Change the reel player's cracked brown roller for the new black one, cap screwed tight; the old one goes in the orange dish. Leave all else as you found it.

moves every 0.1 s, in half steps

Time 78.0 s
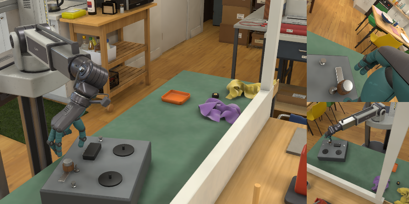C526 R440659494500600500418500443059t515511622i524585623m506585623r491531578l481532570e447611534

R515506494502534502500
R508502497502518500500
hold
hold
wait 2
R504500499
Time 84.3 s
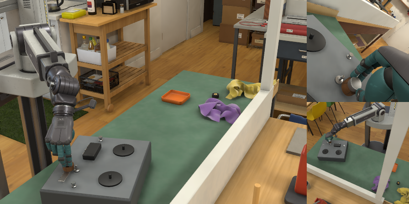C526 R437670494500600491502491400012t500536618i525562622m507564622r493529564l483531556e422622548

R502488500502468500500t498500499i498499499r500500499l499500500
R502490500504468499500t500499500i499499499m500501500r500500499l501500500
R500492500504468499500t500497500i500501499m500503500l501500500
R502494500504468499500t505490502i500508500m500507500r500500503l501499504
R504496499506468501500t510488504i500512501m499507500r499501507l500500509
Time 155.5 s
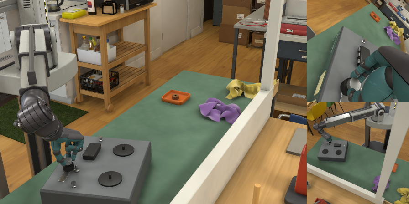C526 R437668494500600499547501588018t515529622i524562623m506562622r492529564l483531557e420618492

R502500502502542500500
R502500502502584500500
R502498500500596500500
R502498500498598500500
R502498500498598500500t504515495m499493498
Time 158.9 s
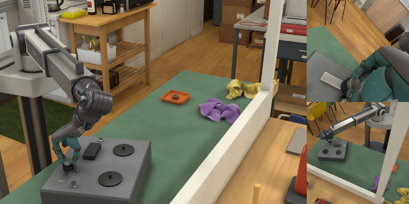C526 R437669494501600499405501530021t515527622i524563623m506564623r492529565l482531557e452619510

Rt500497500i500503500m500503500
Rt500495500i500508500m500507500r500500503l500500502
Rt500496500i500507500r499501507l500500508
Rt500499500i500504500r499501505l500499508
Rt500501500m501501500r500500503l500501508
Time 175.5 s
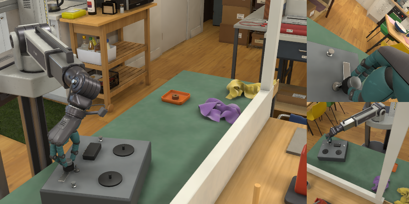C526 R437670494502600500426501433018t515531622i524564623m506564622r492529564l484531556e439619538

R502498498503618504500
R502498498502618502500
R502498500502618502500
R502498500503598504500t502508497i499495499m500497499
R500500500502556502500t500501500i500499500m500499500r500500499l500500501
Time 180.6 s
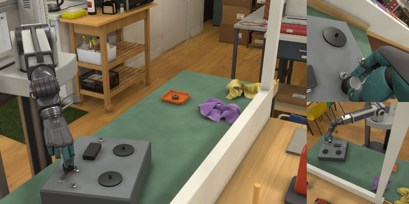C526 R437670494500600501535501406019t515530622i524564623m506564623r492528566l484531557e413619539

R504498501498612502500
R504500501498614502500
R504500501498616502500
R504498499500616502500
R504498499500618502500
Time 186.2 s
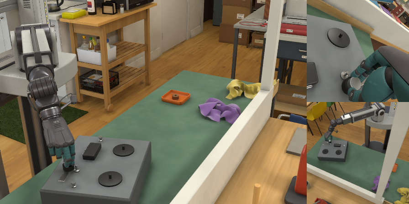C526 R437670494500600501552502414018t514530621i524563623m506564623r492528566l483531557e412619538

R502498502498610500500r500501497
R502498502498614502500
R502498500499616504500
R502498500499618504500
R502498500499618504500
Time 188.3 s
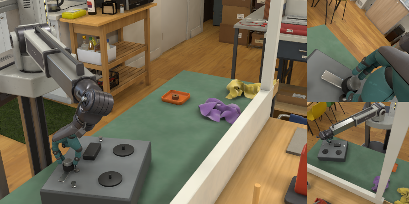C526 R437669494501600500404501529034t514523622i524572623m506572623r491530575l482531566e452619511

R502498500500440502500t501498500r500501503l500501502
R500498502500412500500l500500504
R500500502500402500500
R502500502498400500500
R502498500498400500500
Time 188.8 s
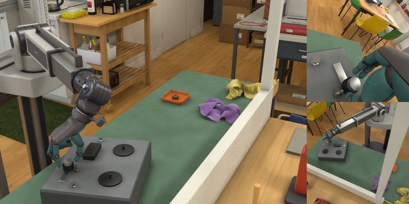C526 R437669494500600501412500453038t515521622i524574623m506574623r491531578l482532570e447619530

R500498500498400500500
R500500500498400498500l500501501
R502500502498416498500
R500498502498454498500
hold
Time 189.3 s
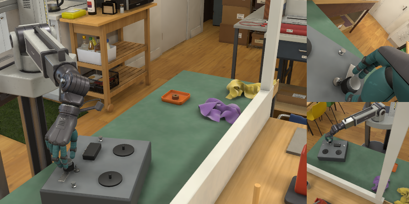C526 R437669494499600500469500405038t515521622i524574623m506574623r491531578l482532570e431619543

hold
hold
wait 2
R502502498
hold
hold
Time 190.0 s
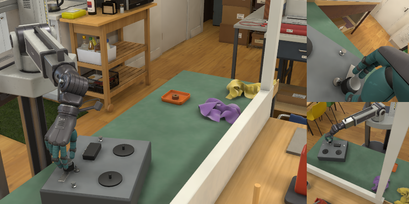C526 R437669494500600500469500405038t515521622i524574623m506574623r491531578l482532570e430619543

R504504501492500503500t500501500i500497500m500498500
R506506501487500506500t500505500i500493500m500495500
R504504501490500503500t500505500i500492500m500494500
Rt500505500i500492500m500494500
Rt500504500i500492499m500494500
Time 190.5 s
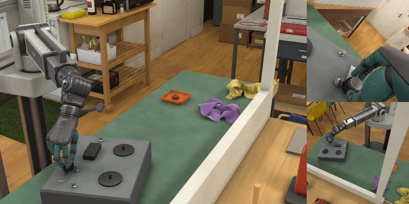C526 R437670494498600494469493405026t515526622i524565623m506568623r491531578l482532570e431622546

Rt500499500i500493499m501494500
Rt500499500i500499500m501494500
Rt501511497i499494499m500495498
Rt504533486i497483495m499485492r500499496l501499498
Rt507547471i495473489m498475485l501499496
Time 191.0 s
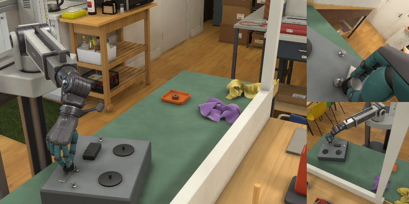C526 R437670494498600494470493405018t515530621i524561623m506563623r491531578l482532570e431621546

Rt508547469i494471488m498473484r500499496l502499496
R502500500500502500500t506540476i495475490m498477487r500499496l502500496
R502500500500512500500t505536481i495478492m499479489r500499496l502500496
R504500499500524502500r500499496l501499496
R502500500498530502500r500499496l500499496
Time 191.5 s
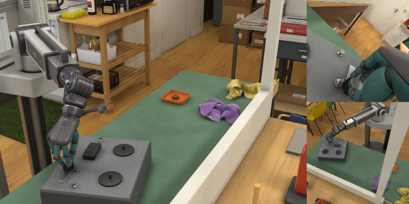C526 R438670494497600494461493408015t513531621i525560622m503562622r492529572l484531562e434621545

R500500500498530500500r500499496l500499496
R500500500500530500500t509538478i495477491m503479489r500499496
R500500500500530502500r500499496l501501498
R502500500500530502500t512542474i495473489m502476486r500500496
R504500499500530500500t513546469i497468486m498473484l500501499
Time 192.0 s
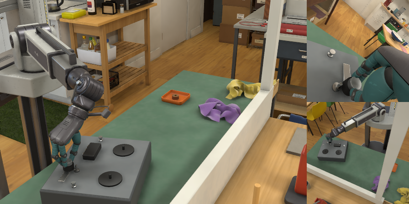C526 R437670494495600494436492423016t510531621i521563623m507563623r492528566l484531557e441622541

R504500499500530500500t514547466i497466485m498472483
R504500499500530502500t516547466r500500497
R504500499500530502500
R504500499500530500500
R504500499500530500500
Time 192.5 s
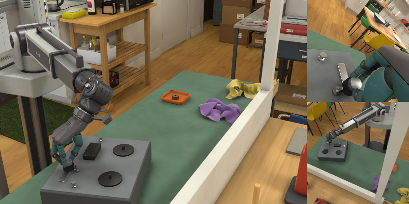C526 R437670494493600495417492445013t506533619i525560622m506562623r492528564l483531556e448622535

R502500500500530500500t521545467r500501498
R502500500500530500500
R504500499500530502500t524545466i494469485m499472483
R504500499502530502500
R504500499502530500500
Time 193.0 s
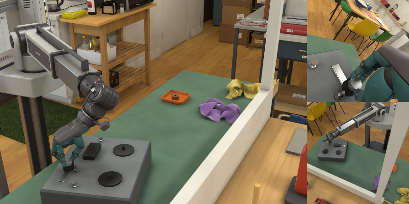C526 R437670494491600497405490470011t504534619i525559622m505562622r492529564l483531556e453623527

R504500499500532500500t525545465i493468484
R504500499500530500500
R504500499500518500500
R502500500i492467483
hold
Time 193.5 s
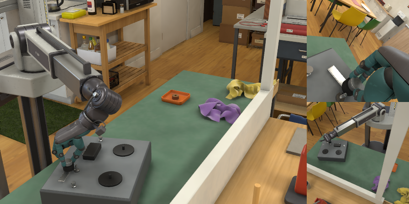C526 R437670494490600499401490489012t505534619i526559622m505562623r492529564l483531556e455623521

hold
R502500500500514500500
R502500500500524500500i492466482m500472482
R502500500500518500500
hold
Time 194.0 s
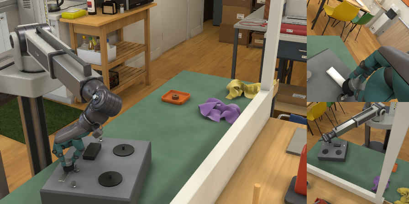C526 R437670493490599500401490499011t504534619i526558622m505562623r492529564l483531556e456623518

hold
R502498502500504498500t522540476i493474488m500478488
R502498502499504496500t509514496i497491498m500492497r500500499
Rt500499500i500501500m499500500r500500501l501500500
R502498502500502498500m499500500r499500500l499500500
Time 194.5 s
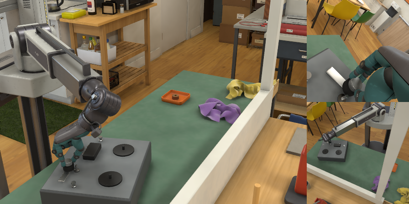C526 R437670493492600500400492500013t502533619i526559622m505564623r493529564l483531556e456622518

R501498504501502496500t501499499m500500499r500500499l499500500
R501496504501500496500t501499500i499501500m500500499r500500499l500500501
R500496502499500496500t501498500i499502500m500502499l501500500
R502496502499500494500t505494501i498506501m501507500r500500503l501500504
R500496502499500492500t508492502i498512500m501509500r500499506l501499506
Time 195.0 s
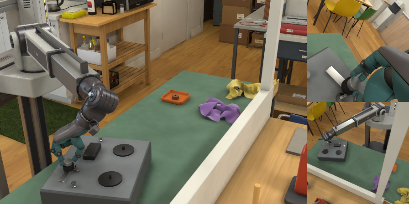C526 R437669494497600500400497500024t506528619i525566623m505569623r493529566l483531558e454621518

R500492500499500492500t508491502i499516499m501511500r499501509l500500506
R500480500501500494500t506491502i499511499m501511500r499501506l500501509
R502464500t504490501i499508499m501511500
R502446500500492500500t502489501i499507500m501511500r500501503l499501504
R502432500500484500500t501489500i500509500m500511500r500501503l500501502
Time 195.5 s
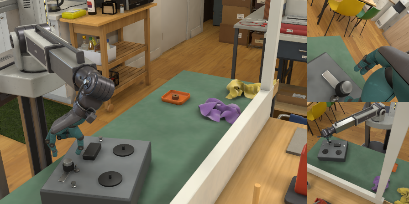C526 R437660494500600500400500496057t514513622i524583623m506587623r492530575l482532567e452612519

R502428502500478500500t501489500i500510499m500511500l500501502
R502428500500472500500t501489500i500510499m500510500r500501502l500501502
R502434500500472500500t501489500i500510498m500510500
R502442500498476500500t500489500i500509498m500510500l500500502
R502458500498484502500t500490500i500509497
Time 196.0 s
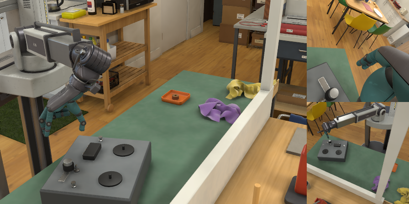C526 R437643494501600500403501475088t515497622i524598621m506602623r492531578l482532570e450596525

R502472500500488502500t500493500i500506498
R502486500
hold
hold
hold
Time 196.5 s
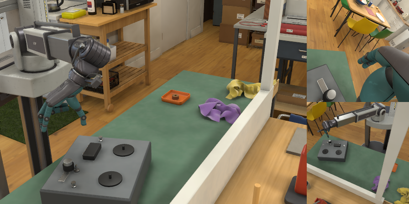C526 R437639494500600500405500469093t515490622i524604619m506605623r492531578l482532570e449593526

hold
hold
hold
hold
hold
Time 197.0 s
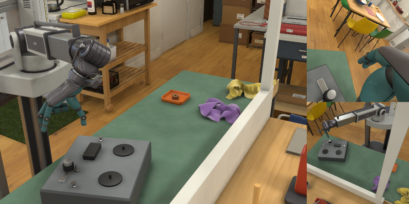C526 R437639494500600500405500470093t515490622i524604619m506605623r492531578l482532570e450593526

done
